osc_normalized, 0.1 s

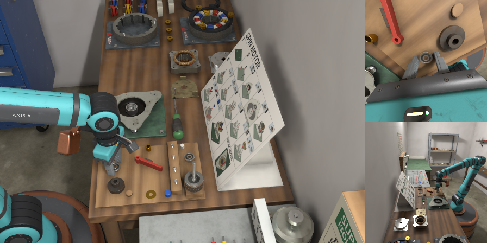R 381 -74 825, 0 0 -100, -70 -71 0, 41. Camera 233 -841 1801, 30 62 -73, 89 -46 -1

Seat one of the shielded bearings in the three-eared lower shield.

[0.000, -0.004, 0.000, 0.000, 0.004, 0.000, 0.61]
